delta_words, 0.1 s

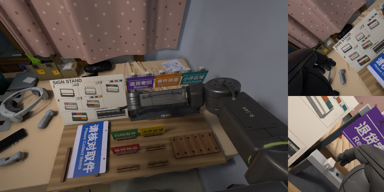R -39 583 411, 11 99 2, -14 0 99, 81, tips 13 -10 103, 20 89 104, 5 89 105, -8 34 55, -18 33 50. L -410 238 80, 0 100 0, 14 0 -99, 81, tips 13 10 103, 18 -89 104, 3 -90 105, -11 -90 102, -24 -88 86. Base. Head -8 50. Camera 820, 0 77 64, 100 0 0

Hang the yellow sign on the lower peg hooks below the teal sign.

R right 1 down 1 near 1t500502501i499499501m500499500r500500500l500500500 L right 0 tipaway 0
